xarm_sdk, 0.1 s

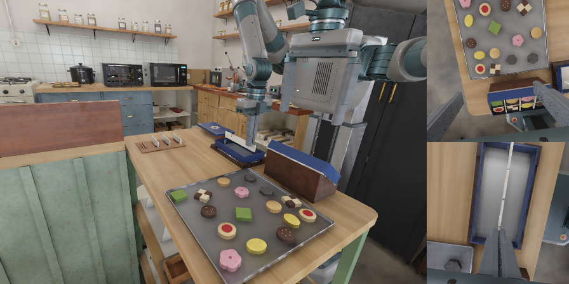R 467 37 75, 0 0 -100, -100 -5 0, 2. L 524 295 250, 0 0 -100, 4 -100 0, 128. Base. Camera 950 603 345, -47 -81 -35, -87 48 5
right.set_servo_cartesian([467.0, 37.1, 74.9, 179.8, -0.3, -87.3])
right.set_gripper_position(12)
left.set_servo_cartesian([524.3, 294.9, 250.2, -179.8, -0.1, 2.2])
left.set_gripper_position(850)
base.move(0.0, 0.0, 0.0)

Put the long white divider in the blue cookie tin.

right.set_servo_cartesian([467.9, 39.0, 58.0, 179.8, -0.2, -87.3])
right.set_gripper_position(0)
left.set_servo_cartesian([524.4, 294.7, 250.0, -179.8, -0.1, 2.1])
base.move(0.0, 0.1, 0.0)
